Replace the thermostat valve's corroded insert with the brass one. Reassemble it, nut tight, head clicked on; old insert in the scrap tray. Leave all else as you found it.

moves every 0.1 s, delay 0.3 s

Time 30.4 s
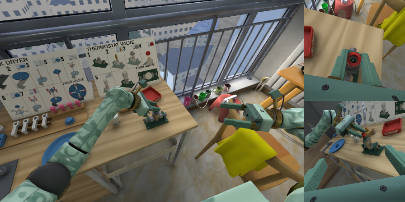C547 R567597327406517530534535587110e623582239 L509618352570564532542500409025e437592271

hold
R489501504499501499497 L491499498
R476502509498501498492 L480497497
R462504515496503494500 L465496497
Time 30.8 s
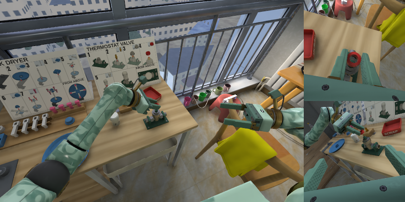C547 R567597327406517530534535587110e623582239 L509615352570564532542500409025e437592271

R454507518493505490496 L456495497
R452509519490507487500 L449495496
R456509518489508486496 L449494496
R460509516489509485500 L447495496
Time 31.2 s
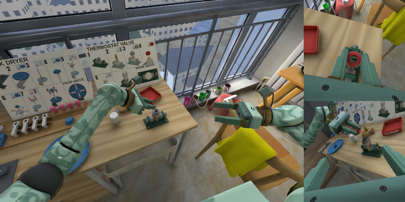C547 R556599332408523532539536585098e623582246 L499614351570564533542500409025e428593269

R465508514489509485500e507468555 L448496496
R470508512488509485500e495483551 L448497496
R474508512488509485495e483504544 L448498496
R476508512489509484500 L450500496
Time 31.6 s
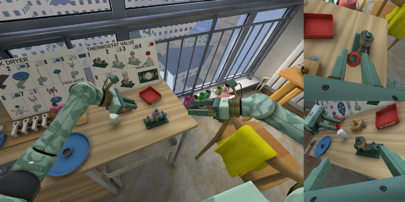C547 R538603339419546535554540574094e628571267 L477612350570564533542500409025e415592264

R477509511489509484500 L455504496
R478508510489509485500 L467507497
R479508509488508485500 L479508498
R480508508488508485500 L491506499
